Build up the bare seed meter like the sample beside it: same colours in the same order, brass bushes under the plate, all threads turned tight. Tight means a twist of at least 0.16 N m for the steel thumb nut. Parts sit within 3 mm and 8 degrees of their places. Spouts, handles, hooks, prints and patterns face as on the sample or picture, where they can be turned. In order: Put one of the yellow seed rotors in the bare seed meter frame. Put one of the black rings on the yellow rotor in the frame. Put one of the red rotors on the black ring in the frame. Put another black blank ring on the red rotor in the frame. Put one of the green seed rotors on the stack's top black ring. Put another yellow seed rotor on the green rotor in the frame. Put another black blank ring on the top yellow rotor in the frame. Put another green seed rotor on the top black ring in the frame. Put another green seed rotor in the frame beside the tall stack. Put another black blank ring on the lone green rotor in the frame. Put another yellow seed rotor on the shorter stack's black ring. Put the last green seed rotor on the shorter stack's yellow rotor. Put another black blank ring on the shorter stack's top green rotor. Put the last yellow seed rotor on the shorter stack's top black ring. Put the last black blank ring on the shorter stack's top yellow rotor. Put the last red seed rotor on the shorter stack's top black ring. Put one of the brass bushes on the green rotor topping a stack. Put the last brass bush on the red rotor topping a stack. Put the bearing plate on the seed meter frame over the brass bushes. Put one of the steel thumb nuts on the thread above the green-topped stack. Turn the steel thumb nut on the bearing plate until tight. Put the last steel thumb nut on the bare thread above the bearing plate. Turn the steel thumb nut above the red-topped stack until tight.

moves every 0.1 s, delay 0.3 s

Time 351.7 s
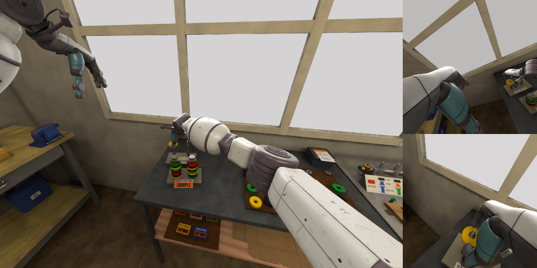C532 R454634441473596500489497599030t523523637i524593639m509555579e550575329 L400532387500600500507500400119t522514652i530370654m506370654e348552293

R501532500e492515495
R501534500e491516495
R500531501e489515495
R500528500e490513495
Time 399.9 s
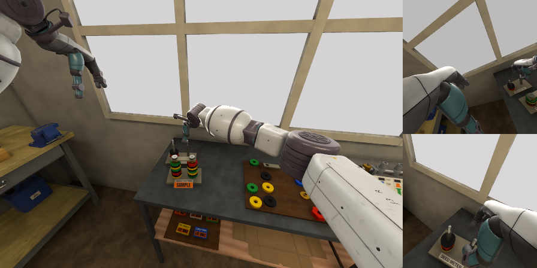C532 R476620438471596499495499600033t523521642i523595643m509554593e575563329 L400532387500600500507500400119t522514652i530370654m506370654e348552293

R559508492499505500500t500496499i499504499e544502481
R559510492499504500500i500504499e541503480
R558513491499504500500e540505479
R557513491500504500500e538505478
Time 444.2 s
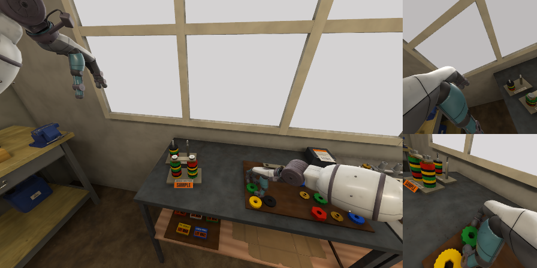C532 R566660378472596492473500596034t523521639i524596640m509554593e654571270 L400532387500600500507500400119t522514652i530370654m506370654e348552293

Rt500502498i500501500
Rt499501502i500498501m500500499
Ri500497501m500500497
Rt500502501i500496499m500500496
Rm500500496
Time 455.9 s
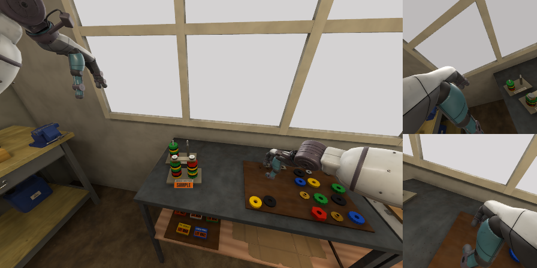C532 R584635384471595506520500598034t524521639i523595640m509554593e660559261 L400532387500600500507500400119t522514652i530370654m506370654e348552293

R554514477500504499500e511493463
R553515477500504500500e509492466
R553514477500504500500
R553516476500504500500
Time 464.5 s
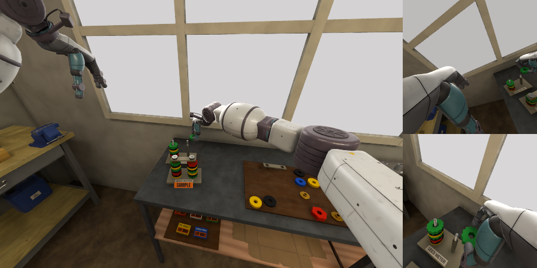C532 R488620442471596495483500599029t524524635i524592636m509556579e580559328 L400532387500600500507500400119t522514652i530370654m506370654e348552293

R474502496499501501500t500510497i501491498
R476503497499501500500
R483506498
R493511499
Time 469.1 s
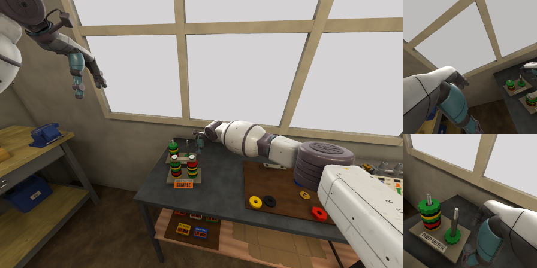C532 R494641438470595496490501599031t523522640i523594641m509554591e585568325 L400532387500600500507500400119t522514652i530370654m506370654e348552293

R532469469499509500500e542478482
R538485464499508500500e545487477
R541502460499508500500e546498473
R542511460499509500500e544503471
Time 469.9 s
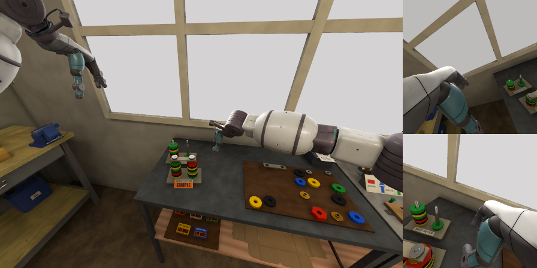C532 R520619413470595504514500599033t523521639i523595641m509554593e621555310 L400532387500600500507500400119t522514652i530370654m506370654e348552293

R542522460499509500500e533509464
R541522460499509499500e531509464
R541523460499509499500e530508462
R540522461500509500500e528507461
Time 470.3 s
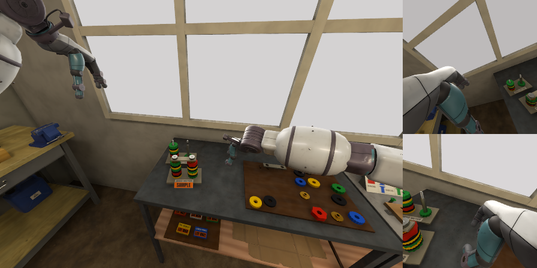C532 R537627397471595508527500596033t523521639i523595641m509554593e637558296 L400532387500600500507500400119t522514652i530370654m506370654e348552293

R540523462500508500500e526506460
R540526461499508499500e524507460
R540525462499509499500e522506460
R538524463500509500500e520505461
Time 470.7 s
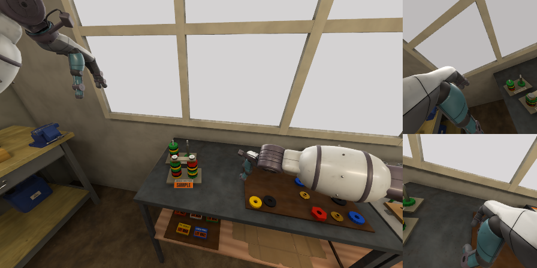C532 R553636381472595512539500592033t523521639i523595641m509554593e649562280 L400532387500600500507500400119t522514652i530370654m506370654e348552293

R536524465500508500500e517504463
R529519472500506500500e513502470
R520513482499504500500
R510508490499503499500
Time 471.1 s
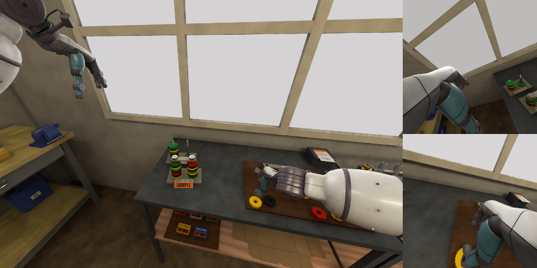C532 R569646366474595515550500587033t523521639i523595641m509554593e658564264 L400532387500600500507500400119t522514652i530370654m506370654e348552293

R504504496
R501501499
hold
hold
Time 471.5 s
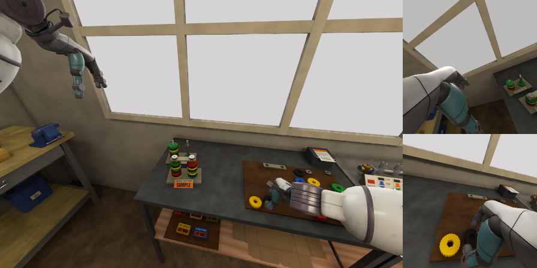C532 R578651357475596516556500583033t523521639i523595641m509554593e662565255 L400532387500600500507500400119t522514652i530370654m506370654e348552293

hold
R500500500
hold
hold
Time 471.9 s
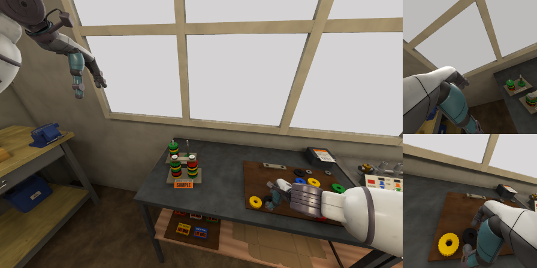C532 R579652357476596516556500583033t523521639i523595641m509554593e662565254 L400532387500600500507500400119t522514652i530370654m506370654e348552293

R504506504500499500500
R507512507
R509515508
R507514507
R504514504
R501513501
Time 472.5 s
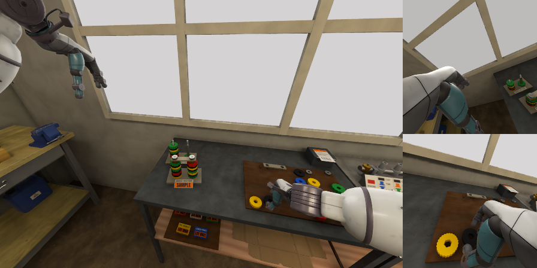C532 R580654358476596516555500583033t523521639i523595641m509554593e662566255 L400532387500600500507500400119t522514652i530370654m506370654e348552293

R500508500
hold
hold
R500500500t500501497i500499497
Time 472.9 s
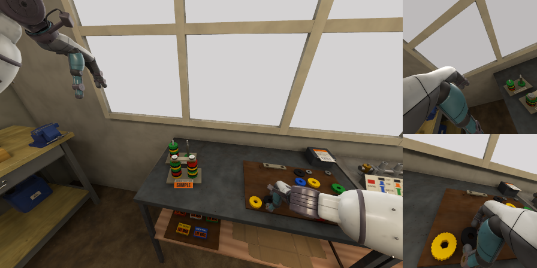C532 R582660360476596516555500583033t523521639i523595641m509554593e661568255 L400532387500600500507500400119t522514652i530370654m506370654e348552293

Rt501504495i501496495
Rt501504495i501496495
Rt501504497i501496497
Rt499500502i500499500m500500499
Rt499504502i501494499m500500497
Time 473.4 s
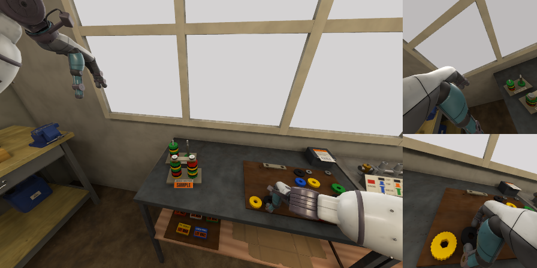C532 R582660360476596516555500583029t524523635i524592637m509554593e661568255 L400532387500600500507500400119t522514652i530370654m506370654e348552293

Rt500509500i502489498m500499496
Rt501511498i502489497m500499496
Rt501512496m500500496
Ri501489496m500500496
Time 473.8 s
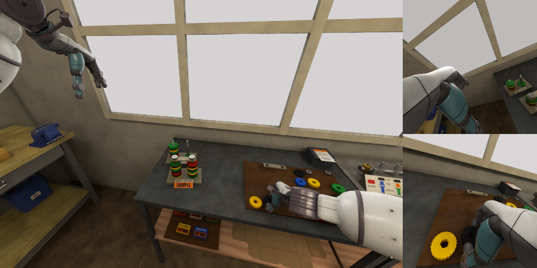C532 R582660360476596516555500583029t523523636i524592636m509554592e661568255 L400532387500600500507500400119t522514652i530370654m506370654e348552293

Rm500500496
Rm500500496
R500499500
Rm500500496
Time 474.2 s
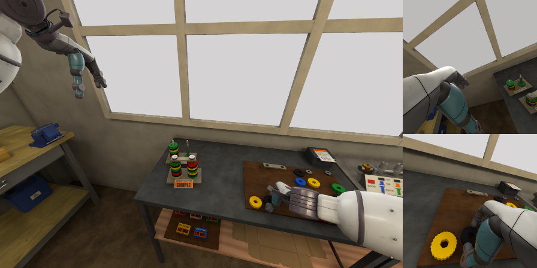C532 R582660360476596516555500583029t524523636i525592636m509554586e661568255 L400532387500600500507500400119t522514652i530370654m506370654e348552293

hold
hold
R500493501m500501498
R498485502e502492500
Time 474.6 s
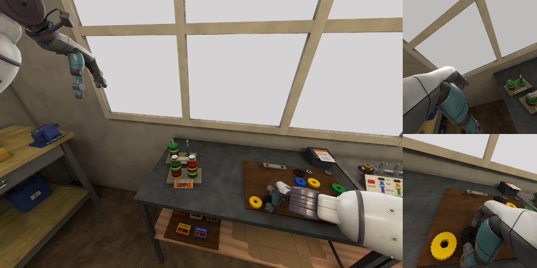C532 R582660360476596516555500583029t524523636i524592636m509554582e661568255 L400532387500600500507500400119t522514652i530370654m506370654e348552293

R490476509500499500500e499490508
R480471516500497500500e494491518
R470470526500494500500e489493528
R463471533500492500500e484494535
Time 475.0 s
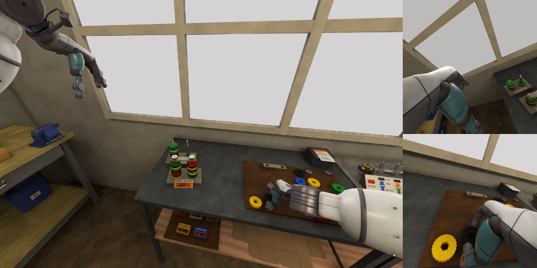C532 R581656360476596516555500583030t524523636i524592636m509555579e661567255 L400532387500600500507500400119t522514652i530370654m506370654e348552293

R459474537500491500500e480495540
R457475537500490500500e478494541
R457477537500490500500e476494541
R457476538500490500500e475493540
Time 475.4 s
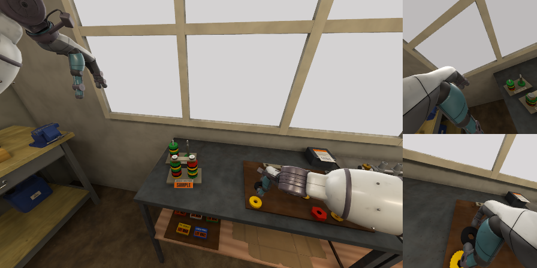C532 R569645371474596514548500588030t524523636i524592636m509555579e657564265 L400532387500600500507500400119t522514652i530370654m506370654e348552293

R458476538500490500500e473492539
R458478537500490500500e471492538
R457478537501491501500e470491536
R457479537501491501500e467491535
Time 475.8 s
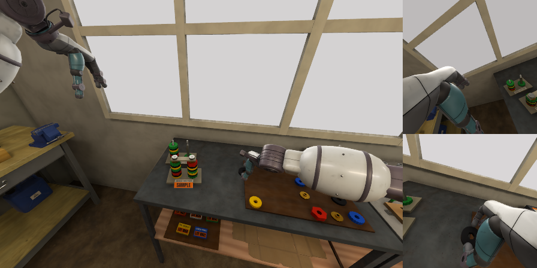C532 R552635386473596510535500594030t524523636i524592636m509555579e648561282 L400532387500600500507500400119t522514652i530370654m506370654e348552293

R457479537501490500500e466491534
R457478538500490500500e464490534
R457480538500491500500e461491533
R456481538501491500500e459492531
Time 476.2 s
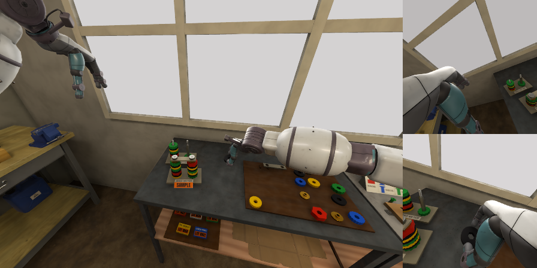C532 R537628399471596506524501597030t524523636i524592636m509555579e635558297 L400532387500600500507500400119t522514652i530370654m506370654e348552293

R455484539501490500500e456494530
R455490539501490500500e453498529
R455497539501491500500e450503527
R455502540501491500500e446505525
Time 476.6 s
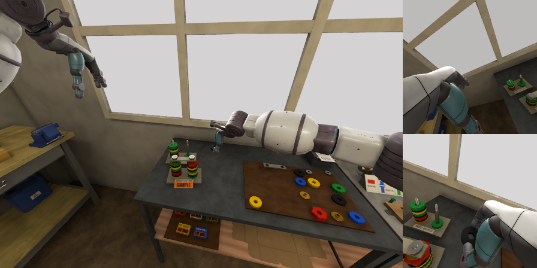C532 R517619417471596502508501600030t524523636i524592636m509555579e619554311 L400532387500600500507500400119t522514652i530370654m506370654e348552293

R458509537501491500500e445510522
R463512533501492501500e448512518
R473510524501495501500
R484507515501497500500
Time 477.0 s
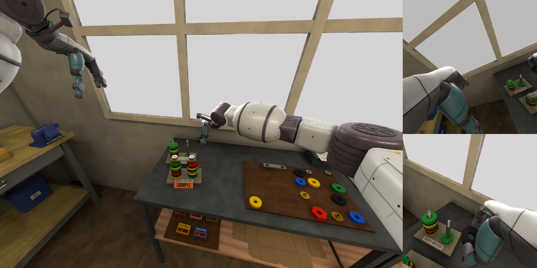C532 R498617432471596497494501600030t524523636i524592636m509555579e599553323 L400532387500600500507500400119t522514652i530370654m506370654e348551293

R494505506
R499502503
R500501501
hold
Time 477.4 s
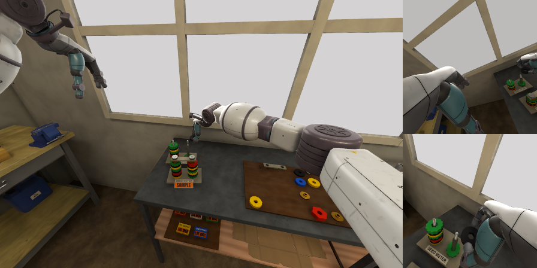C532 R488621441471596495487501599030t524523636i524592636m509555579e582557328 L400532387500600500507500400119t522514652i530370654m506370654e348552293

hold
hold
hold
Ri502490497m500501499
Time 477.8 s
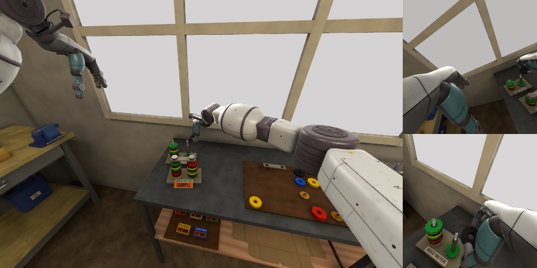C532 R488622442471596496487500599030t524523636i524592636m509555579e580558329 L400532387500600500507500400119t522514652i530370654m506370654e348552293

hold
R495500499
R485500498499499500500
R477501497t500511497i501491498
R475502497499499499500
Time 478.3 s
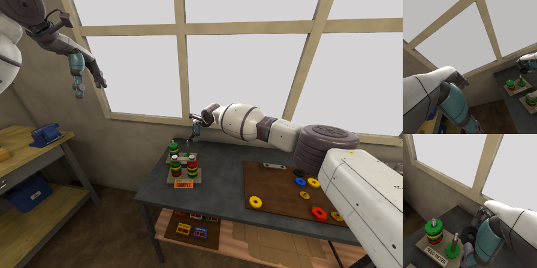C532 R488621442471596496487500599030t524524636i525592636m509556579e580558329 L400532387500600500507500400119t522514652i530370654m506370654e348552293

R480505497
R489510499t500510497
R497517499e495506501
R500523500e496509500
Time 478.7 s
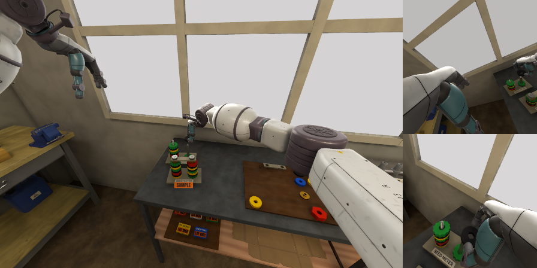C532 R480622440472596494486502599030t524524636i525593637m509556578e575559330 L400532387500600500507500400119t522514652i530370654m506370654e348552293

R501524500
R500521500
R500518500
R500518500
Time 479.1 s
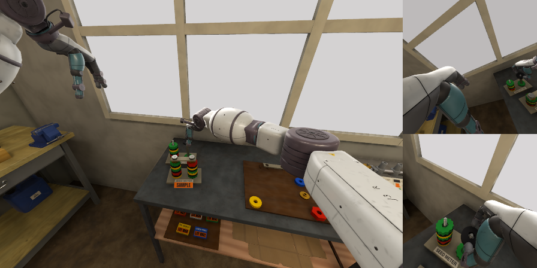C532 R478629440472596494486502599030t524524636i525593637m509556578e571561330 L400532387500600500507500400119t522514652i530370654m506370654e348552293

R500524500
R500529501
R500531501e492514499
R500533500e492514499
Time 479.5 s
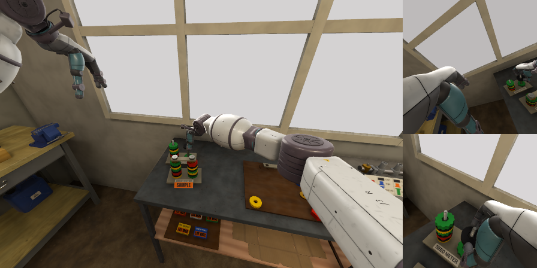C532 R478637440472596494486502599030t524524636i525592637m509556578e570566330 L400532387500600500507500400119t522514652i530370654m506370654e348552294

R500529500
R500525500
R500517501
hold
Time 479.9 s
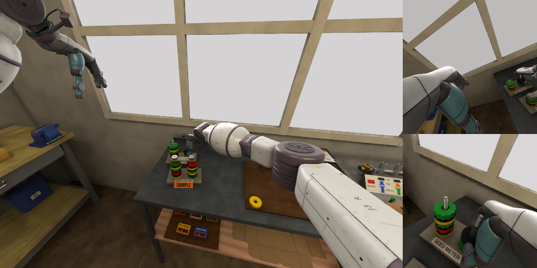C532 R478649440472596494486502599030t524523636i525592637m509556578e567572329 L400532387500600500507500400119t522514652i530370654m506370654e348552293

hold
R500501500
hold
R500501500499500500500t500508498i500494498
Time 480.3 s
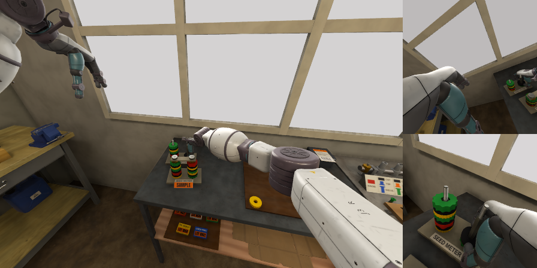C532 R478655440472596494486502599030t524523636i525592637m509556578e565576328 L400532387500600500507500400119t522514652i530370654m506370654e348552293

Rt500503499i500498499
Rt500500501i500500501
Rt500499502i500501502
Rt499499503i500501503
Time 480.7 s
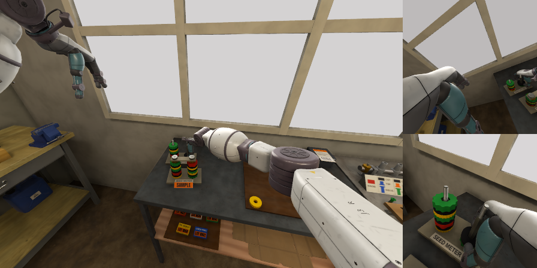C532 R478655440472596494486502599030t524523636i525592637m509556578e565576328 L400532387500600500507500400119t522514652i530370654m506370654e348552293

Rt498498503i499502503
Rt498496506i499503506
Rt498495508i498503508m500499504
Rt498495507i498505508m500498508
Rt499499503i499503504m500498509
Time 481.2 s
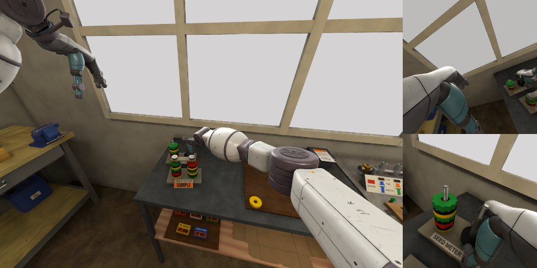C532 R478655440472596494486502599033t523522638i524594640m509556578e565576328 L400532387500600500507500400119t522514652i530370654m506370654e348552293

Rt501500500i499502500m500499509
Rt501500500m500500507
Rt501499500
Rm500501502
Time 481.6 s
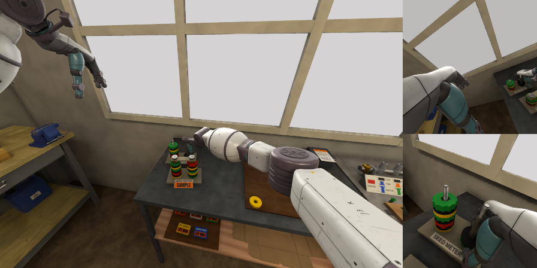C532 R478655440472596494486502599040t520516646i522599649m509554585e565576328 L400532387500600500507500400119t522514652i530370654m506370654e348552293

R500499500
hold
R500498500
R501492500
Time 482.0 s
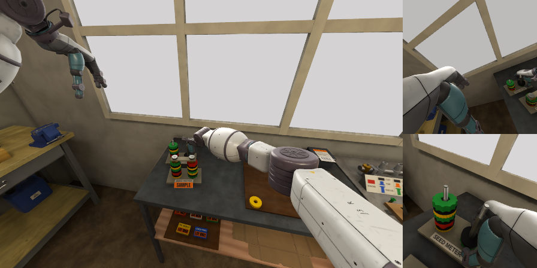C532 R478655440472596494486502599040t522516646i522600647m509554592e565576328 L400532387500600500507500400119t522514652i530370654m506370654e348552293

R504485501
R517481503
R530481502t501502497i501498497e528488498
R539474496500502500500t501504494i501496495e542482496
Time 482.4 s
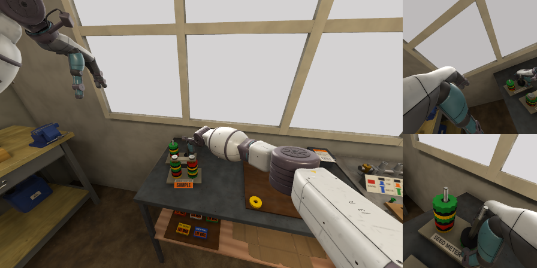C532 R478653440472596494486502599040t522516646i522600647m509554592e566575328 L400532387500600500507500400119t522514652i530370654m506370654e348552293

R537464488500503500500t501508499i501492499m500500499e549476494
R531456481500504500500t500500498i500500498m500500501e549473491
R524453476500504500500t500502499i500499499e545472490
R519452474500505500500t501510497i502491497m500500498e541471489
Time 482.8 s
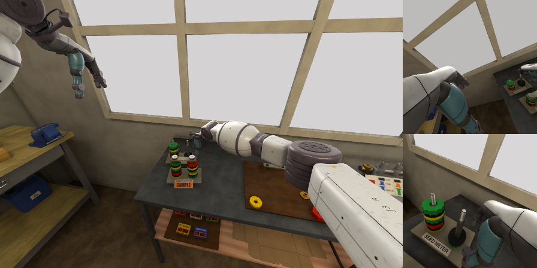C532 R490644439472596495488502599036t523519642i523596644m509554592e576570327 L400532387500600500507500400119t522514652i530370654m506370654e348552293

R520455473499505500500t500499498i500501498m499500500e539472488
R525465469499506501500t500502499i500498499m500500499e541478484
R530476465499506501500t501506498i501494498m500500497
R534489459499505500500t500498500i500501500m500500501
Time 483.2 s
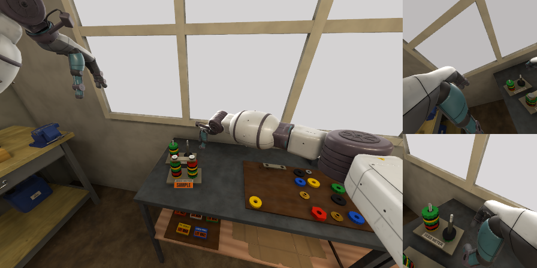C532 R499625431472596498494501600026t523526641i524590642m509554592e595559324 L400532387500600500507500400119t522514652i530370654m506370654e348552293

R536499456499505500500t500495499i499505499
R537507455499505500500e545500471
R536512456499505500500t500496499i500504499e542502469
R535515456499505500500e539505468
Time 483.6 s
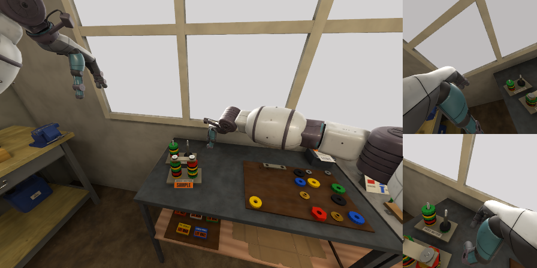C532 R512617416471596500502500600025t523527640i524590641m508554591e613553316 L400533387500600500507500400119t522514652i530370654m506370654e348552293

R534517457499506500500e537507467
R535520456499506500500e535508466
R535521457499505500500e533509464
R535519458499505500500e531508462
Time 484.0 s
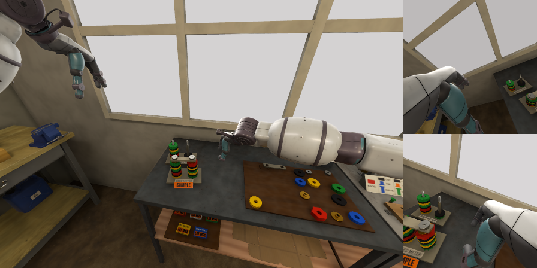C532 R526621398471596503510500599034t523521639i524596640m508554593e630554303 L400532387500600500507500400119t522514652i530370654m506370654e348552293

R535521458499505500500e529508462
R534522458500506500500e528508461
R533524459500506500500
R532526461500505500500
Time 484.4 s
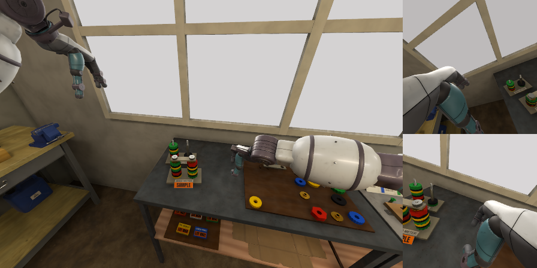C532 R538627383471596505517500599034t523521639i524596640m508554593e644557288 L400532387500600500507500400119t522514652i530370654m506370654e348552293

R530531463499505500500
R526534467499505500500
R522532473500505500500e511509475
R515525482
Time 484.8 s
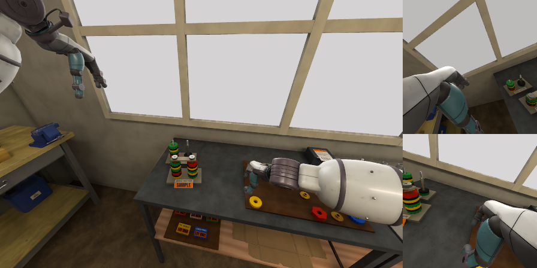C532 R553638365471596508526500597034t523521639i524596640m508554593e655561272 L400532387500600500507500400119t522514652i530370654m506370654e348552293

R509516490500502500500
R503508496
R502504499
hold
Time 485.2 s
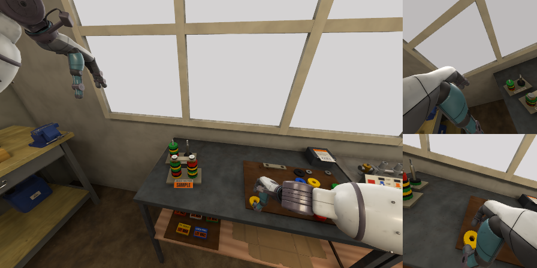C532 R561649355472595510531500595034t523521639i524596640m508554593e659565260 L400532387500600500507500400119t522514652i530370654m506370654e348552293

hold
hold
R503507504
R505513509
R506517511
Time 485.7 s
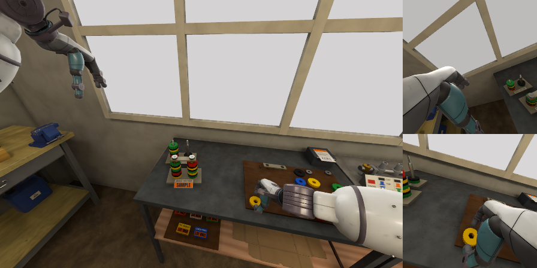C532 R562651354472595510532500595034t523521639i524596640m508554593e660566259 L400532387500600500507500400119t522514652i530370654m506370654e348552293

R505515510
R504514506
R502513502
R501509499
